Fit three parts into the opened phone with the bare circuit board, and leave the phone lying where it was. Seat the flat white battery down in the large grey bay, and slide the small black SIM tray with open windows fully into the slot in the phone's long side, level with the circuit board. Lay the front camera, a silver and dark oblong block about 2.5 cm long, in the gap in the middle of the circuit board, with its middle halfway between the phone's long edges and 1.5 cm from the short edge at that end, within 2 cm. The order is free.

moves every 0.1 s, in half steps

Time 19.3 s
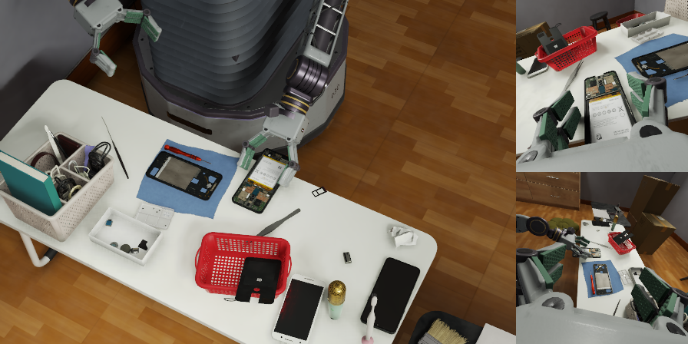C555 R428824550565547440431505428112e381829680 L494883516458549423412499548088e544829654

L500488502
L506480501500502498500
L514474499502508498500
L532472494505516497480e555492476
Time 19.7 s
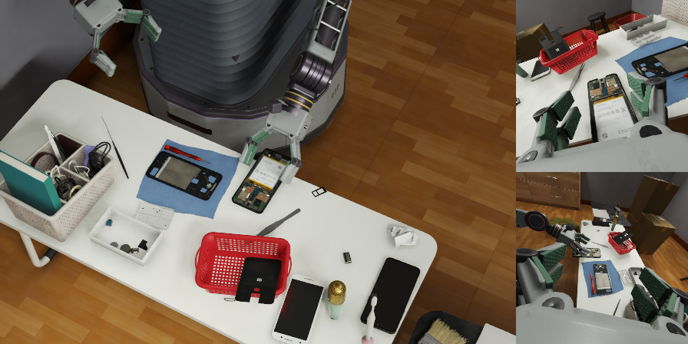C555 R428824550565547440431505428112e381829680 L496879516456550426414500551088e547829654

L549478491509522494500e565490465
L559484489512528492460e565490457
L563490489512534490500e562492451
L565494488512534488485e570484442
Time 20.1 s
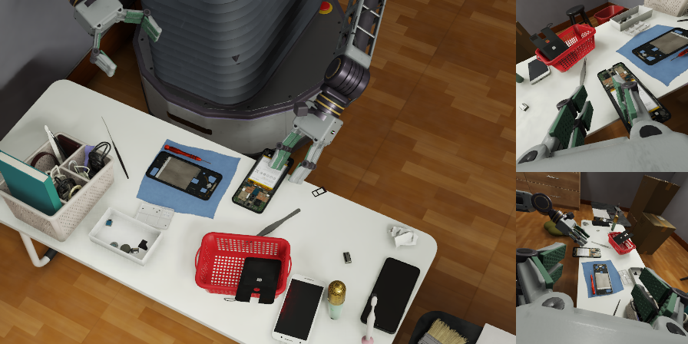C555 R428824550565547441431505428112e381829680 L509876514445560442427500569043e561827645

L567498488510534488500e575476437
L565496488508534489500e571470436
L563496489508532489500
L553494490508526489500
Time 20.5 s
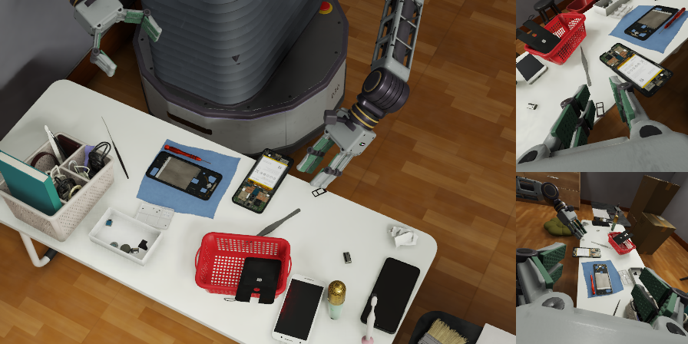C555 R428824550565547440431505428112e381829680 L523876511438568461446500584036e576821632

L538494493506518491500
L521494498503510494500
L508496501
hold
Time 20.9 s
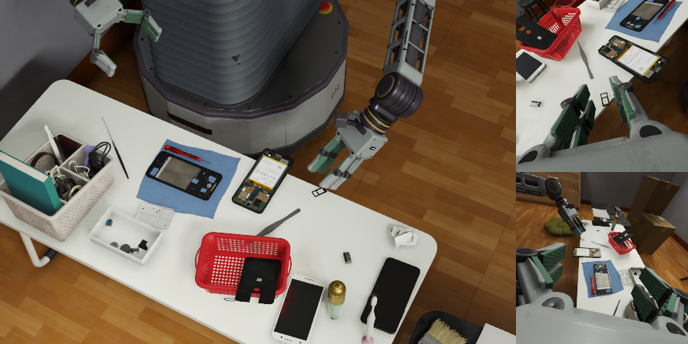C555 R428824550565547440431505428112e381829680 L527876510438571466452499588036e580818627

hold
hold
hold
L489512494498502500487
L480528486
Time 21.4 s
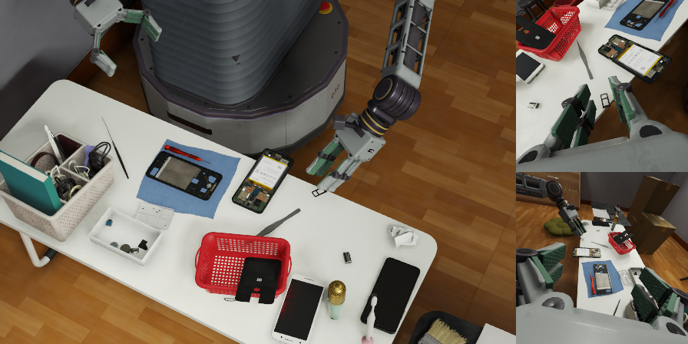C555 R428824550565547440431505428112e381829680 L525878509438571466453500588028e579819626

L484526489500502500500
L493518497
L496512499
L500510502
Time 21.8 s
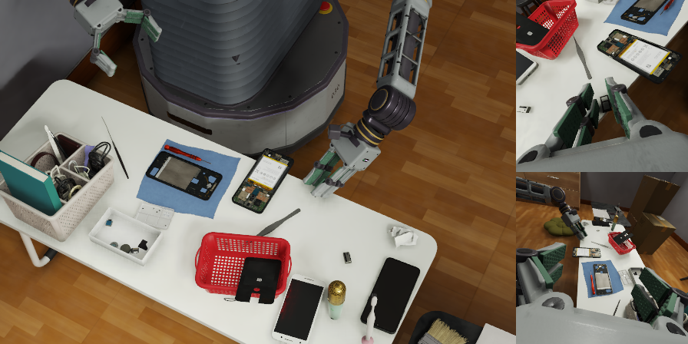C555 R428824550565547440431505428112e381829680 L524882508437571467453500588023e576820624

L500504502
hold
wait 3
L501502504
L501502504500500500490
